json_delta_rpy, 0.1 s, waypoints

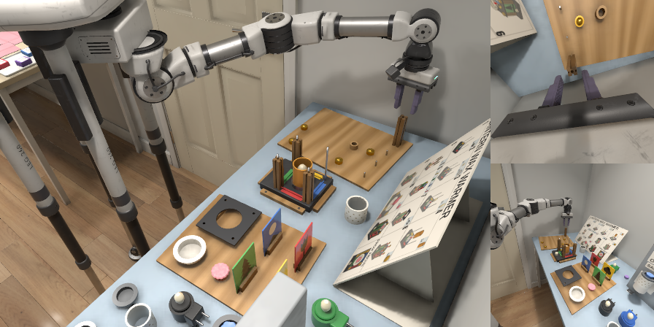R 923 62 144, 0 0 -100, -80 60 0, 36. Base. Camera 648 -860 754, -15 73 -66, 99 13 -8

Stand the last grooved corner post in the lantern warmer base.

{"arm": {"position": {"x": 0.0, "y": -0.1, "z": -18.7}, "rotation": {"roll": 0.1, "pitch": 0.2, "yaw": 0.3}}, "base": {"forward": -0.5, "left": -0.4, "turn_left": 0.0}}
